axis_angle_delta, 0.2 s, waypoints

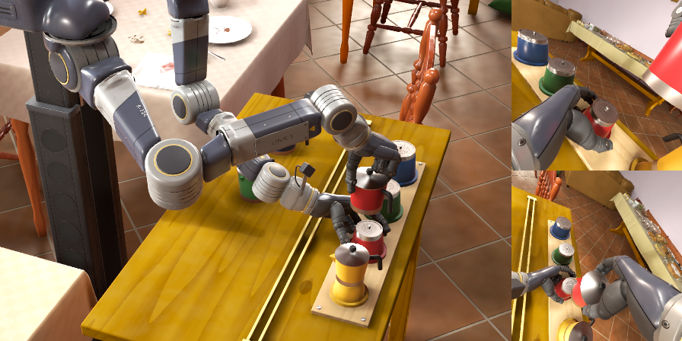R 584 -40 224, 0 0 -100, 61 80 0, 64, tips 15 6 125, 24 85 125, 7 86 125, -10 43 55, -22 42 51. L 585 1 42, 74 -46 -48, -53 -85 0, 84, tips 15 3 124, 24 -96 125, 6 -96 125, -10 -40 66, -22 -39 59. Base. Camera 825 -1300 1159, -29 76 -59, 93 36 0

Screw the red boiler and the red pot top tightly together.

right position: 0.4 2.9 -1.8; rotation: 0.02 -0.03 1.00 14.0; gripper: 4.9; thumb: 0.3 4.5 -1.0; index: -0.3 -2.5 -0.4; middle: 0.0 -2.4 -0.6; ring: 0.0 0.0 0.0; little: 0.0 0.0 0.0
left position: 0.0 0.0 0.0; gripper: 8.4; thumb: 0.0 0.0 0.0; index: 0.0 0.0 0.0; middle: 0.0 0.0 0.0; ring: 0.0 0.0 0.0; little: 0.1 0.0 -0.1
base: 0.0 0.0 0.0
